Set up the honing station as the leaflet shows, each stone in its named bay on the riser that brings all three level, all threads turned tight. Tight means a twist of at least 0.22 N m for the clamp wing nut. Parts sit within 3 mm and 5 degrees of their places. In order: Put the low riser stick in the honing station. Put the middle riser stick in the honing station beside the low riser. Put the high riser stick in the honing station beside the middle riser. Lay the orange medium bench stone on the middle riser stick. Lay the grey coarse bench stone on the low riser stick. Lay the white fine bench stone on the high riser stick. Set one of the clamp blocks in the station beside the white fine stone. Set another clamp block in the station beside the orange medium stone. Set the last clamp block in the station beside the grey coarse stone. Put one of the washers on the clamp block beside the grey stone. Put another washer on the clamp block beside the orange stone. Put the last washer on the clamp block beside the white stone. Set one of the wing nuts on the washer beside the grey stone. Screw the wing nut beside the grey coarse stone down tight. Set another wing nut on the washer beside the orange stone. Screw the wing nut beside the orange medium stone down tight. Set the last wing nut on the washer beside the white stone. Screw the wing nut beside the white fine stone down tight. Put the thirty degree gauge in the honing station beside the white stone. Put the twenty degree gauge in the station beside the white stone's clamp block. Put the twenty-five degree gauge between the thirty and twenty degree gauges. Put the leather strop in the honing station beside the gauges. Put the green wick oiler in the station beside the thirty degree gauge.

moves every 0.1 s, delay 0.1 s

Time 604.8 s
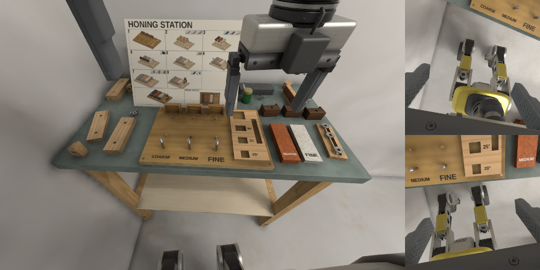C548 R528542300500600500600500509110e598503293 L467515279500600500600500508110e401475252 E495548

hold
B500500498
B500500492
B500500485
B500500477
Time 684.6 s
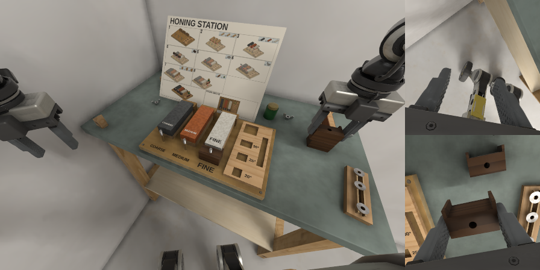C548 R577572313501600500593499464059e627527259 L418570300500600500594500534058e374517242 E495548

R441500502
R440501502500501501500
R440500502500502500500e466495547
R441499502e462493544
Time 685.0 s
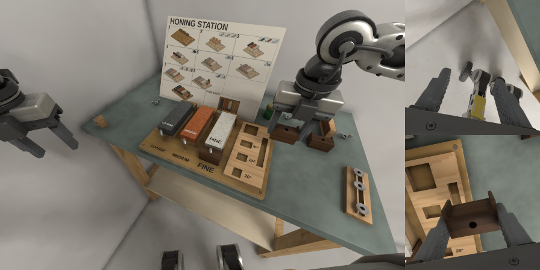C548 R551572313500600500593500463059e617525279 L418570300500600500594500534058e374517242 E495548

R441499502500501501500e458493540
R441500502500501501500e452494537
R441500502
R441500502500501501500
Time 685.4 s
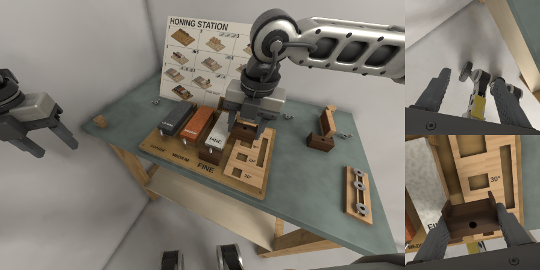C548 R525572314501600500592499461059e598522298 L418570300500600501594500534058e374517242 E495548

R442500501
R444500501500501500500
R450501501
R459503501
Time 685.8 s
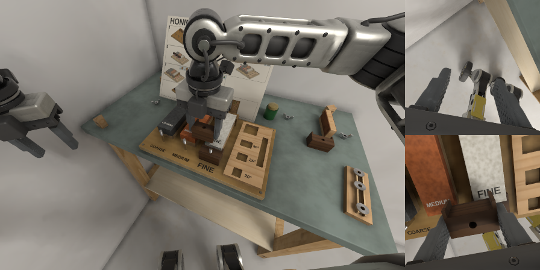C548 R499572315501600499591499459059e574521308 L418570300500600500594500534058e374517242 E495548

R473504501501500501500
R485505501
R494503501
R498501500
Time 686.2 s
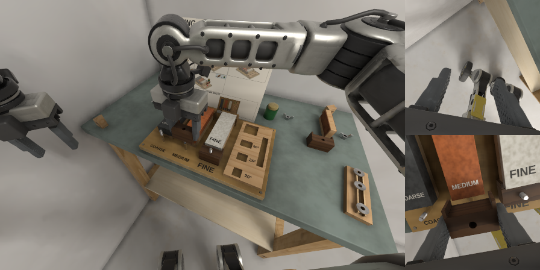C548 R489574315500600500591500459059e561522310 L418570300500600500594500534058e374517242 E495548

hold
hold
R500502500
R500504500499500500500
R500505500
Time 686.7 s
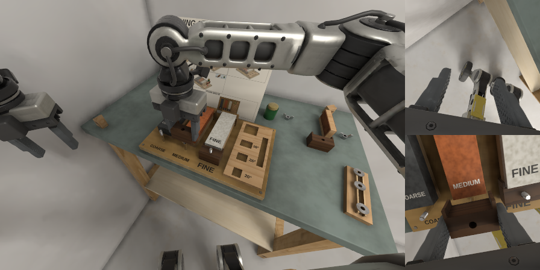C548 R489574315500600500591500459059e560522310 L418570300500600500594500534058e374517242 E495548

R500506501
R500507500
R500507500
R500504500
